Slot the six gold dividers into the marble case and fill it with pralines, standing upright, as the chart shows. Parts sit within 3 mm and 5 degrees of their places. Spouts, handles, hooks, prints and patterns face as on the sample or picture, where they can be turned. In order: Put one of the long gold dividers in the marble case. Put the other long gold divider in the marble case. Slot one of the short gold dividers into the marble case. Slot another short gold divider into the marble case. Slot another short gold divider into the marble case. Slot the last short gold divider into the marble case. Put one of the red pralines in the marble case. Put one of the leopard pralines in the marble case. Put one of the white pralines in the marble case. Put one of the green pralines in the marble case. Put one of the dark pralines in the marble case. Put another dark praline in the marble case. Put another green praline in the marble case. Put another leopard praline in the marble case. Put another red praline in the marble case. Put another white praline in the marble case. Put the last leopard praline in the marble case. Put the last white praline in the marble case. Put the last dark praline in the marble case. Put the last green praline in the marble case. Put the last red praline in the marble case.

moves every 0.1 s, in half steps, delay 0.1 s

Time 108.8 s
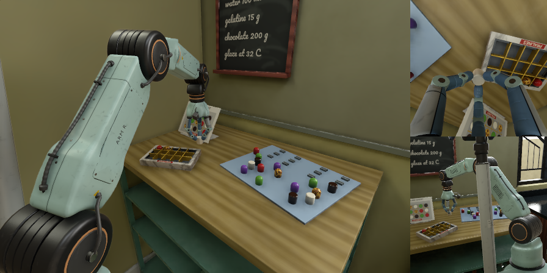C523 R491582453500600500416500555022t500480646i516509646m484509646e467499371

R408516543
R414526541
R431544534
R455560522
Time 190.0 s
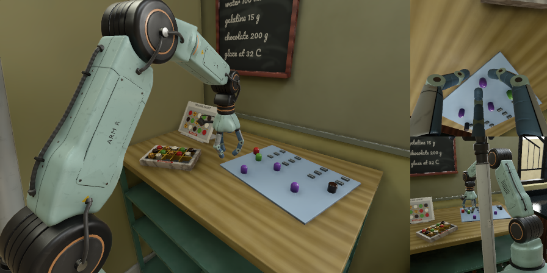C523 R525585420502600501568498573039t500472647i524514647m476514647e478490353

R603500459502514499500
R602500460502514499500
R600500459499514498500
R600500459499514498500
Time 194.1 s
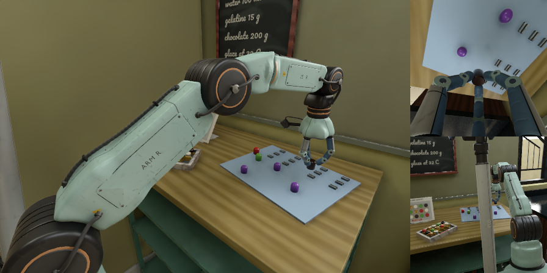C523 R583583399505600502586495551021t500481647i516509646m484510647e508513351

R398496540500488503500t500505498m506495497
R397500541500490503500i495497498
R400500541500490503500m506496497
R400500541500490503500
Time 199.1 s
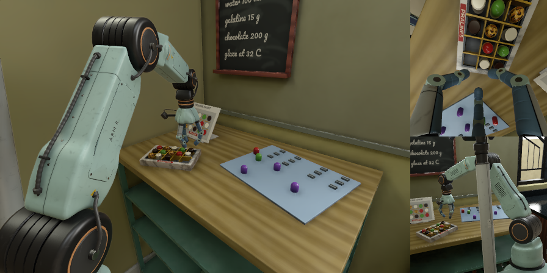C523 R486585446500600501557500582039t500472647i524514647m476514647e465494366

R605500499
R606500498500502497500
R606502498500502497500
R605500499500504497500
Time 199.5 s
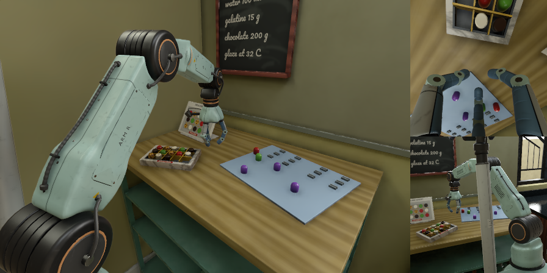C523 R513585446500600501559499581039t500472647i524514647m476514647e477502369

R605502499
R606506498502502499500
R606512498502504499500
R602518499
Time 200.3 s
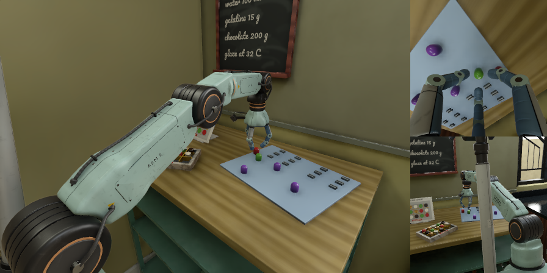C523 R553592446501600502562498579039t500472647i524514647m476514647e498532377

R506522501
R501510502
hold
hold
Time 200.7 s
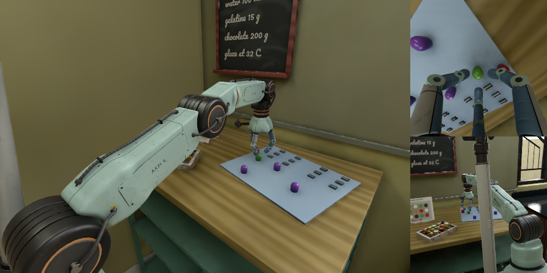C523 R556597447502600502562497579039t500472647i524514647m476514647e499536378

R500500500
hold
hold
R499510498t500505500i496497500m505497500
R498520497498500501500
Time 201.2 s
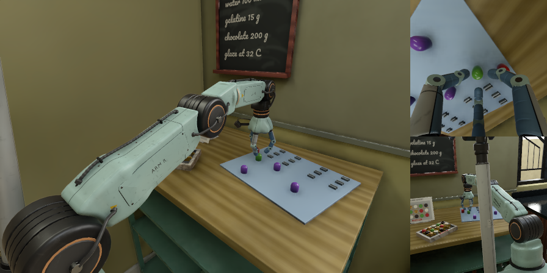C523 R556598447502600502562497579039t500473647i524514647m476514647e499536378

R500520497t500505500i496498500m505497500
R500516500t500505500i495498500m505497500
R500508500t500505500i495498500m505497500
Rt500505500i495497500m505497500
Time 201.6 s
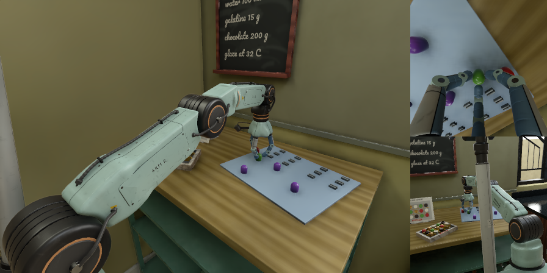C523 R555602446501600501562498579025t500480647i519511647m482510647e499536378

Rt500505500i495497500m505497500
Rt500501500i498499500m501499499
Rt500503498i496497497m506497497
Rt500505497i494496496m507496496
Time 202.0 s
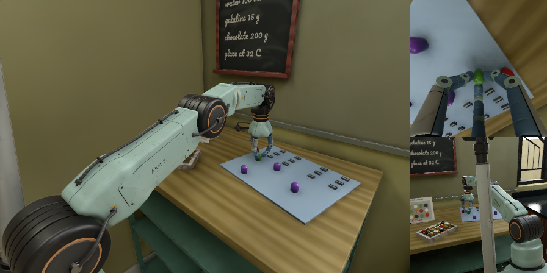C523 R555601446501600501562498579020t500482647i516509647m485509647e499536378

R500498500i494497497
R500486500
R498470501
R492446499
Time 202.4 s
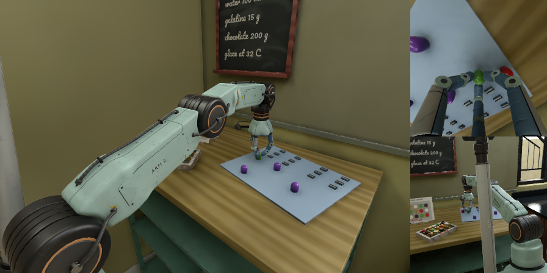C523 R556599446501600502562498579018t500483646i516509646m486508647e499536378

R479426498
R447430498
R418450499498498501500
R401466499
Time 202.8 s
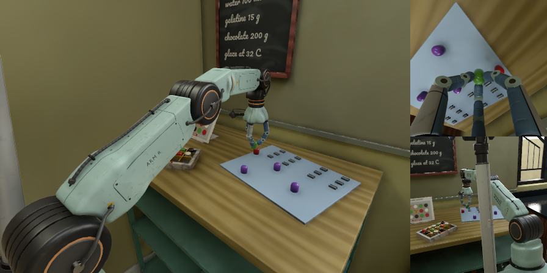C523 R548586446501600502562498579018t500483646i516509646m486508647e496527376

R394480499500496503500
R396490498
R394494499500496500500
R393498497
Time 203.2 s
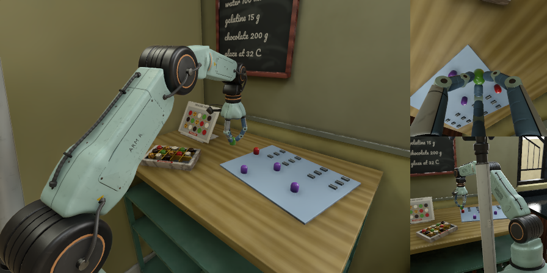C523 R525582445501600501560499580018t500483646i516509646m486508647e483507371

R393500497498498501500
R396500498500496503500
R394502499500496503500
R397504499
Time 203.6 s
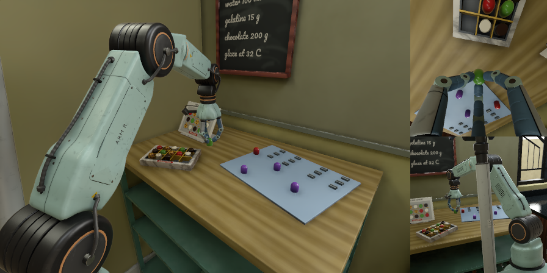C523 R501582444501600501558499582018t500483646i516509646m486508647e471496366

R397508499498498501500
R396514498498496501500
R400526500500496503500
R421544499
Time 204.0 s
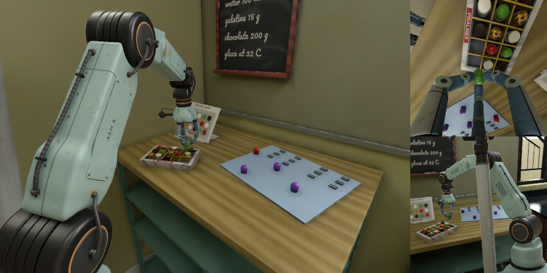C523 R478584444501600500556499583018t500483646i516509646m486508647e463491363

R448558500
R474556501
R493540500
R500524500
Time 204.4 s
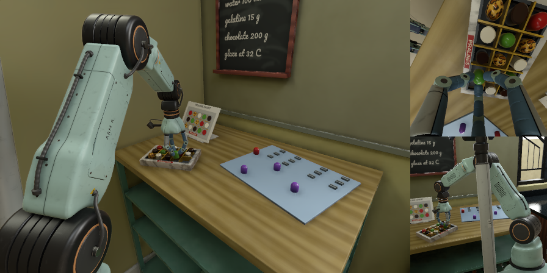C523 R469595444500600500556500583018t500483646i516509646m486508647e459492366

R502512499500498500500
hold
R500500500
hold
hold
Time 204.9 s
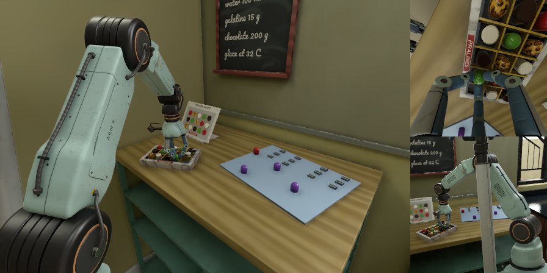C523 R469598443500600500555500584018t500483646i516509646m486508647e460493367

hold
R501504502t500502499i497498499m503498499
R503506500t500499500i499500500m501500500
Rt500498500i502501500m498501500
Rt500498500
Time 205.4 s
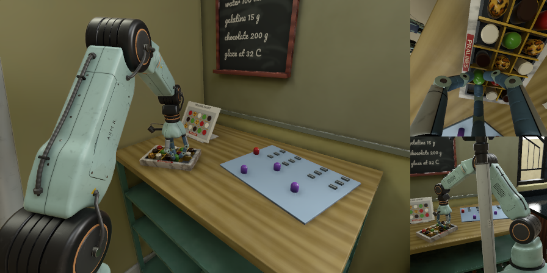C523 R469599443500600500555500584020t500482646i516509647m485509647e460494367

hold
Rm498501500
hold
hold
R500488500t500492500i507504500m493504500
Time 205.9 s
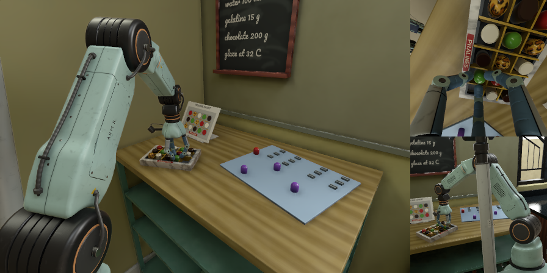C523 R469598443500600500555500584024t500480646i518510647m483510647e460494367

R503472500
R522454504502502499500
R547444508503502498500
R575454513503502498500
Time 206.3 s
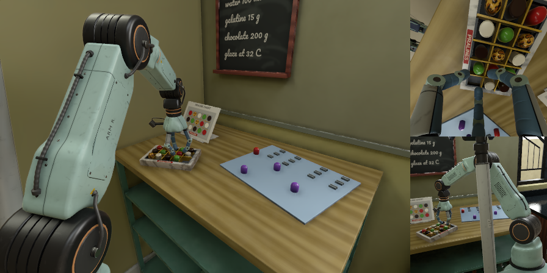C523 R472591444501600501556499583039t500473646i524514647m476513647e460492365

R596470515505502497500
R606482518507504495500
R609490519505504494500
R609496519505502494500
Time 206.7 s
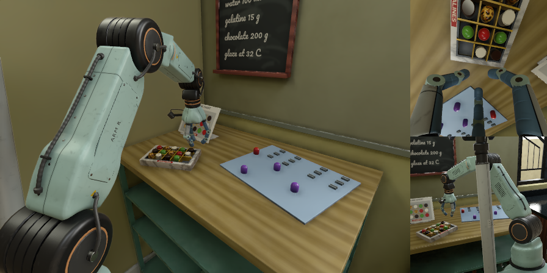C523 R493585448503600505557494582040t500472646i524514647m476514647e466494365

R609498519507502495500
R606500518507504495500
R609500519505504494500
R609502519505504494500
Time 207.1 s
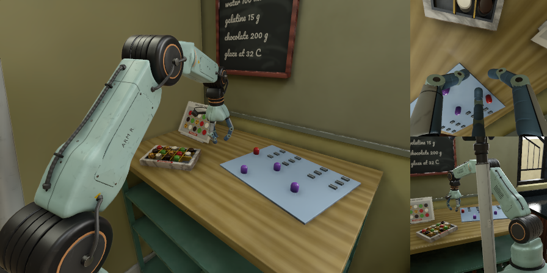C523 R517584453506599509559489580040t500472646i524514647m476514647e475502370

R606504518507504495500
R607508520508502494500
R607516520508502494500
R596528518507504495500
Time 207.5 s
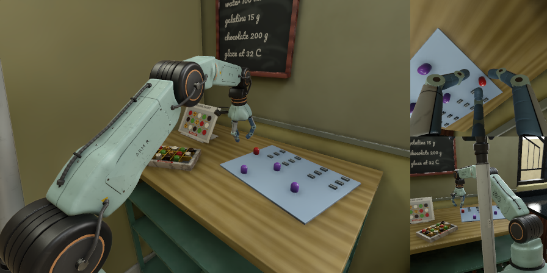C523 R541586457509599513560484578040t500472646i524514647m476514647e486515375

R582536516504504495500
R554540511504502495500
R526536506
R507522503
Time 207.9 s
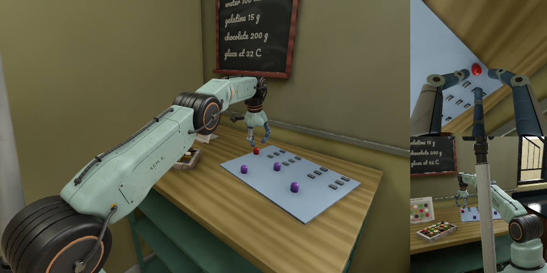C523 R556594460512598516561480577040t500472646i524514647m476514647e496535380

R501510502
R500504503
hold
R500500500
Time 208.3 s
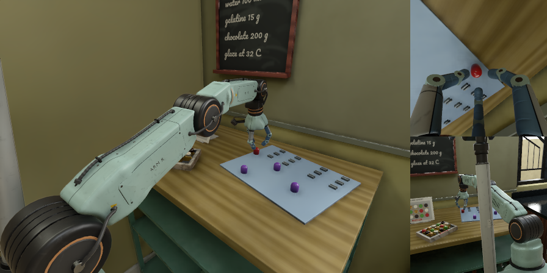C523 R556596460512598516561480577040t500472646i524514647m476514647e496536380

hold
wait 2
R500516500t500505500i496497500m505497500
R500532500
R500530500t500505500i496498500m505497500
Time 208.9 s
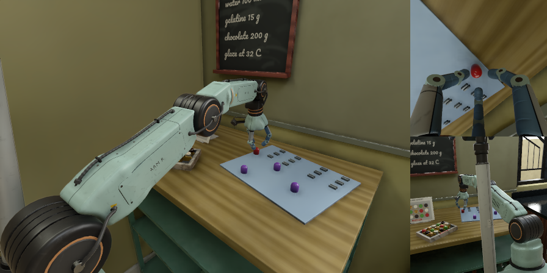C523 R556597460512598516561480577038t500473646i524514647m477513647e496536380

R500518500t500505500i495498500m505497499
Rt500505500i496498500m505497499
R500502500t500505500i496497500m505497500
Rt500505500i496497500m504498500
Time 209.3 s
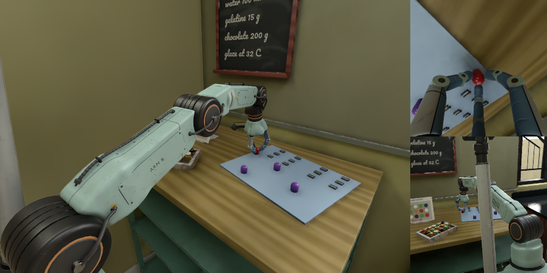C523 R556602460512598516561480576024t500480646i518511647m483510646e496536380

Rt500501500i495497500m500501500
Rt500502499i496498498m504498498
R500502500t500504498i494497497m506496497
R500500500t500503498i497498497m505497497
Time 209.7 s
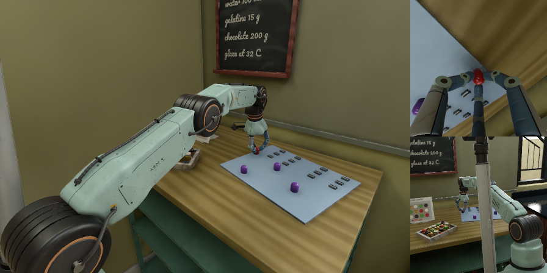C523 R556602460512598516561480576020t500482647i516509647m485509647e496536380

R500486500m504497498
R499466498m504498498
R490440497
R475424496498498501500
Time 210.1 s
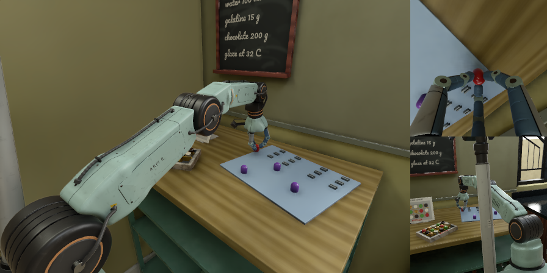C523 R556595460512598516561479576019t500482646i516509646m485508646e496534380

R445432488495496503500
R416448481493494505500
R397466475493494505500t500503499i496498499
R396482473493494505500t500504499m504497498
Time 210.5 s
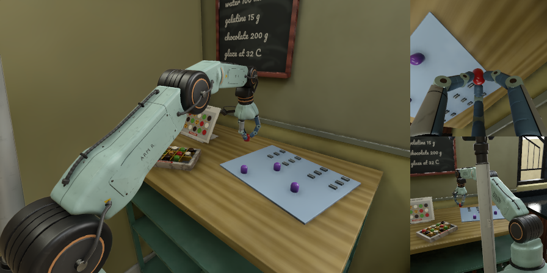C523 R542584457510599514559483579019t500482646i516509646m485508646e490520377

R395490476493492505500i495498498
R392496476492492506500
R392500476492494506500m505497498
R394500474492494506500
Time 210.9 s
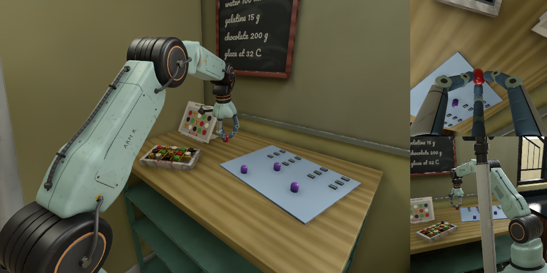C523 R518582451506599509555489583019t500483646i516509646m485508646e478503369

R395502476492492506500
R392506476492492506500
R392514476492494506500
R401524477495494506500
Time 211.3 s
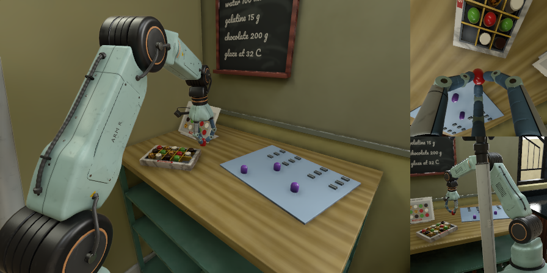C523 R495583445503600504551495586019t500483647i516509646m485508646e468494364

R417542483495494506500
R439558487495496503500
R467558494497498502500
R489544498
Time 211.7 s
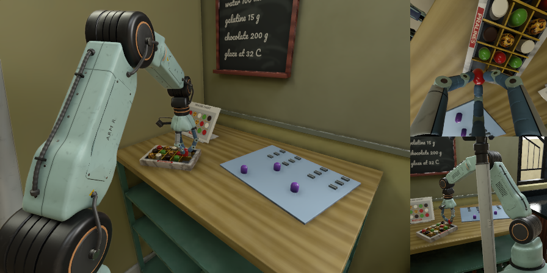C523 R478593441501600500548500588019t500483647i516509646m485508646e463491363

R500526500
R503514500
hold
hold
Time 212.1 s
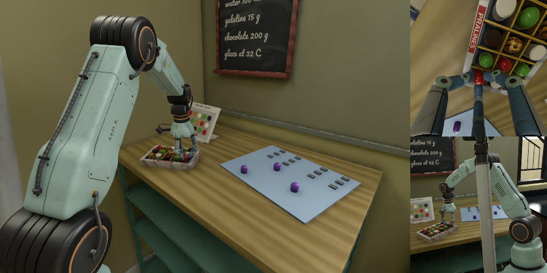C523 R478598441500600500548500588019t500483647i516509646m485508646e463493365

R500500500
hold
hold
R502502499t500502499i498499499m503498499
R500506497t500501500i499500500m501500500
Rt500498500i502501500m498501500
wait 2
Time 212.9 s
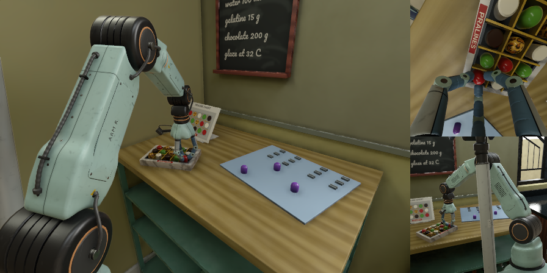C523 R478599440500600500548500588021t500482647i517510646m484509647e463493365

Rt500499500i499500500
Rm499501500
Ri499500500
hold
Ri501500500
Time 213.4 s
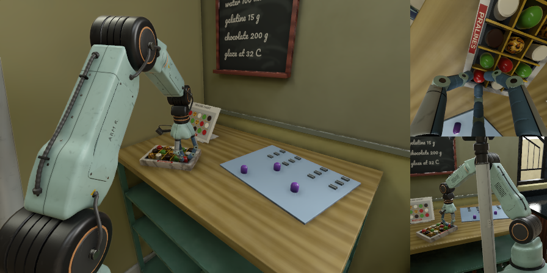C523 R478599440500600500548500588023t500480647i517510646m483510646e463493365

R500498500t500498500i502500500m499501500
R500488500
R498474501500498500500
R489468505500488500500
R475470510500478500500
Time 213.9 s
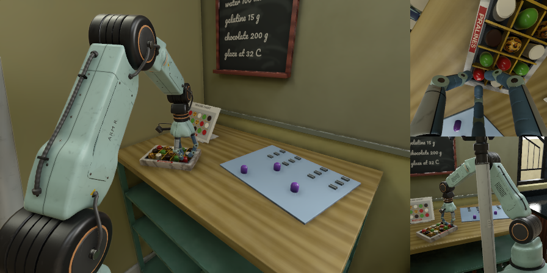C523 R478595441500600500546500589027t500478647i519510646m482511646e462492364

R466482514500472500500
R465496517500470500500
R475510513500478500500
R486518508500488500500
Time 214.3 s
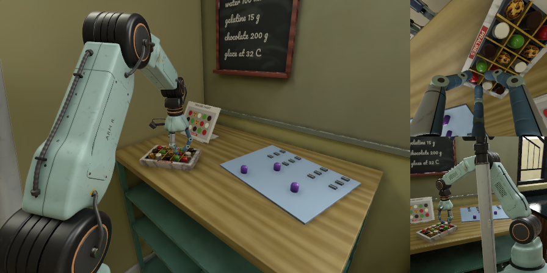C523 R471592444500600500527500596027t500478647i519510646m482511647e460492365

R492516503500494500500
R498510501
R500504500
hold
